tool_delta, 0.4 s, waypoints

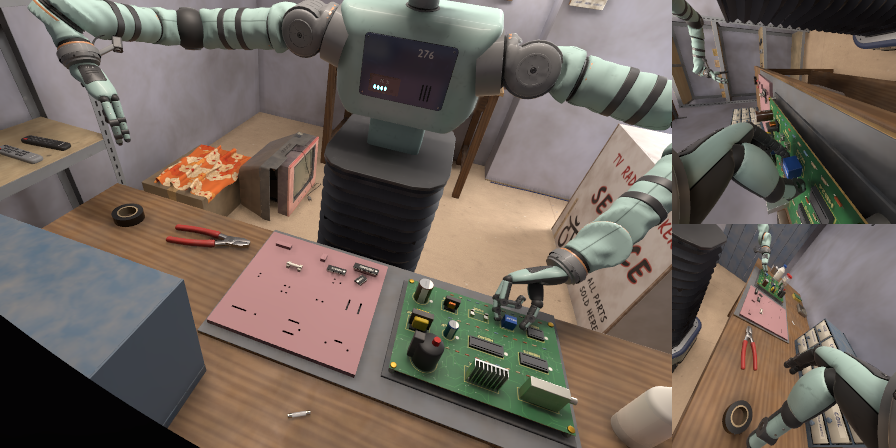R -400 324 649, 0 100 1, 66 0 -75, 81, tips 13 -10 103, 18 89 104, 3 90 105. L 364 480 374, -26 72 -64, 94 3 -34, 18, tips 13 -18 105, 13 -61 106, 5 -37 60. Camera 525, 7 62 78, 99 -11 0

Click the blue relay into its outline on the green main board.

R500500500t500500500m500500500 L498500498500500500501t500501500i500500500m500500503
